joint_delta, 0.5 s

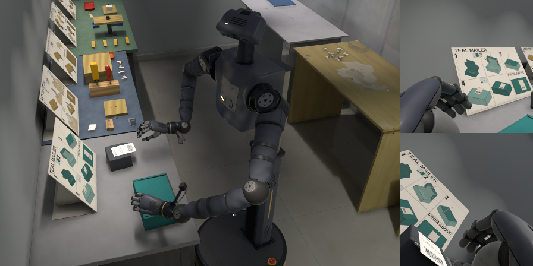R joints -11 59 -54 108 -78 -77 121, 402 -363 123, 77 -31 -56, 57 -5 82, 20, tips 15 30 125, 21 64 126, 4 64 126, -13 65 122, -28 67 109. L joints 51 42 -89 78 23 24 74, 559 72 144, 5 -78 -62, -80 35 -49, 40, tips 15 -19 125, 21 -74 125, 4 -74 125, -12 -75 122, -28 -76 109. Torso joints 832. Base. Camera 889 1215 1327, -37 -72 -59, -89 47 -1

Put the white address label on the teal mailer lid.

R519478501464498520510499t500500500m500501500r500500500l500500500 L500501501501500498500499t500500499l500500500 B500500500
